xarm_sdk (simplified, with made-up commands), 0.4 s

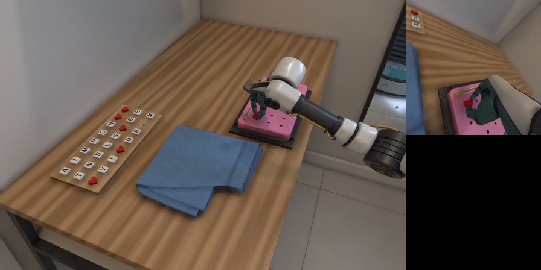R 510 -657 68, 0 -2 -100, 47 -88 1, 9, tips 15 30 124, 15 63 125, 6 45 62, -10 43 56, -22 42 51. Base. Camera 550 219 710, 11 -75 -65, -99 -15 0
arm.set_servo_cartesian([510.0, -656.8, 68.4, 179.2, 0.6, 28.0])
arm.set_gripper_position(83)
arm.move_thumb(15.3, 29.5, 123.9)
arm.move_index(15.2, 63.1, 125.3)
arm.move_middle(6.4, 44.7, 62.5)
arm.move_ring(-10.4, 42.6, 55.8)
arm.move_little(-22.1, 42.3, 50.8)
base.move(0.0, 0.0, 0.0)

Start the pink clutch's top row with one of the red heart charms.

arm.set_servo_cartesian([509.1, -657.2, 64.6, 179.2, 0.6, 28.0])
arm.set_gripper_position(0)
arm.move_thumb(15.3, 37.8, 121.7)
arm.move_index(16.4, 56.0, 122.9)
arm.move_middle(6.4, 44.8, 62.4)
arm.move_ring(-10.6, 42.8, 55.5)
arm.move_little(-21.7, 42.2, 50.8)
